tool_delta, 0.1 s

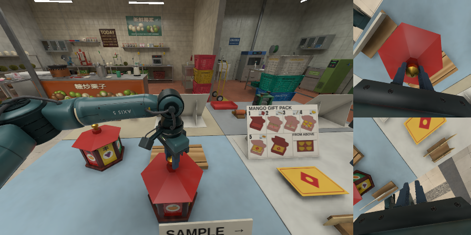R 410 211 171, 0 100 0, 94 0 -34, 16. L -16 318 275, 0 100 1, -57 -1 82, 30. Base. Camera 528, 0 48 88, 100 0 0

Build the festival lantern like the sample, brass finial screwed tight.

R501500500 L500500504500500500514 B500500500
